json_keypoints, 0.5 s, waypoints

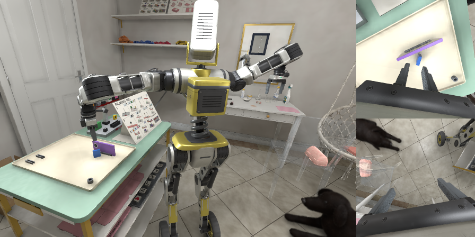R 192 -649 338, 0 0 -100, 0 100 0, 110. L 103 558 124, 1 -4 -100, -94 -35 0, 32. Base. Camera -748 322 560, 90 -24 -37, -25 -97 4
{"right": {"points": [191.9, -649.4, 458.2, 191.9, -714.3, 338.2, 192.0, -584.3, 338.2]}, "left": {"points": [101.8, 562.2, 243.6, 79.2, 548.8, 123.7, 127.5, 566.8, 123.6]}, "base": [0.0, 0.0, 0.000]}

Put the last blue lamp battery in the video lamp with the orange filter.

{"right": {"points": [192.2, -649.0, 458.4, 192.2, -714.0, 338.4, 192.2, -584.0, 338.4]}, "left": {"points": [90.2, 554.3, 187.4, 65.2, 545.9, 67.5, 114.2, 562.0, 67.3]}}
